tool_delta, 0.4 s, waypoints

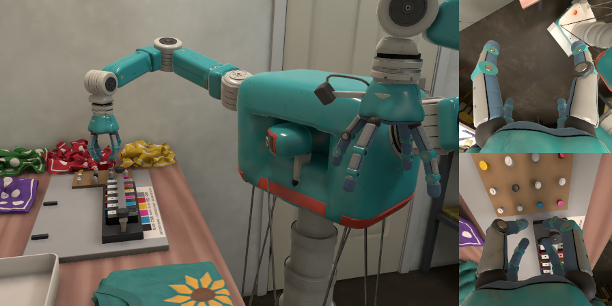R -354 374 1123, -1 100 1, 81 1 -59, 36, tips 0 -25 123, 24 0 123, 0 24 123, -25 0 123. L 216 187 524, 0 100 -1, -64 1 77, 126, tips 0 73 123, 73 0 123, 0 -73 123, -73 0 123. Base. Camera 488, 1 30 95, 100 -3 0

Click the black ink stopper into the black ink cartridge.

R499496500500499497504t500496501i506500502m500504501r494500501 L500500500
